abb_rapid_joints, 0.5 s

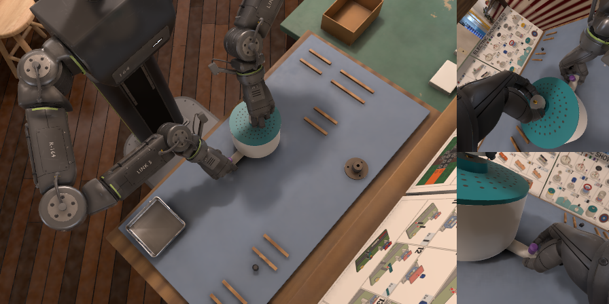R joints 76 40 -103 127 27 -66 110, 440 -29 879, 0 34 -94, 100 -1 0, 9, tips 13 24 104, 14 54 105, 6 37 53, -9 36 47, -18 35 42. L joints 124 40 -126 130 64 -47 72, 444 78 1002, -1 1 -100, -87 50 1, 23, tips 14 -18 104, 20 -54 105, 5 -53 105, -8 -34 54, -18 -33 49. Torso joints 714. Base. Camera 775 -229 1904, -33 20 -92, 72 69 -11
T_ROB_R: MoveAbsJ [75.8,39.8,-102.9,126.7,26.5,-66.3,110.1], vmax, fine, tool0;
T_ROB_R: g_MoveTo 9.2;
T_ROB_R: Set_thumb [13.4,23.9,104.4];
T_ROB_R: Set_index [13.6,54.1,105.0];
T_ROB_R: Set_middle [5.8,37.3,52.7];
T_ROB_R: Set_ring [-8.7,36.0,46.7];
T_ROB_R: Set_little [-18.2,34.6,42.5];
T_ROB_L: MoveAbsJ [124.1,40.4,-126.1,130.4,64.0,-46.6,71.9], vmax, fine, tool0;
T_ROB_L: g_MoveTo 23.2;
T_ROB_L: Set_thumb [13.9,-17.9,104.1];
T_ROB_L: Set_index [19.8,-54.3,105.2];
T_ROB_L: Set_middle [5.2,-53.1,105.3];
T_ROB_L: Set_ring [-8.2,-34.1,54.4];
T_ROB_L: Set_little [-17.7,-33.1,49.2];
Set_torso [713.8];
Set_base [0.0,0.0,0.0];

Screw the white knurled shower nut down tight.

T_ROB_R: MoveAbsJ [75.9,39.8,-102.8,126.6,26.6,-66.2,110.0], vmax, fine, tool0;
T_ROB_R: g_MoveTo 0.0;
T_ROB_R: Set_thumb [14.6,38.1,100.4];
T_ROB_R: Set_index [15.8,39.5,100.2];
T_ROB_R: Set_middle [5.8,36.8,53.0];
T_ROB_R: Set_ring [-8.8,36.3,46.4];
T_ROB_R: Set_little [-17.9,34.6,42.5];
T_ROB_L: MoveAbsJ [105.0,46.8,-107.4,111.1,119.4,-49.2,-37.8], vmax, fine, tool0;
T_ROB_L: g_MoveTo 7.4;
T_ROB_L: Set_thumb [13.8,-32.9,101.3];
T_ROB_L: Set_index [18.8,-46.3,103.3];
T_ROB_L: Set_middle [5.2,-44.1,102.3];
T_ROB_L: Set_ring [-8.2,-34.1,51.3];
T_ROB_L: Set_little [-17.6,-33.1,45.3];
Set_base [-0.1,0.1,0.0];
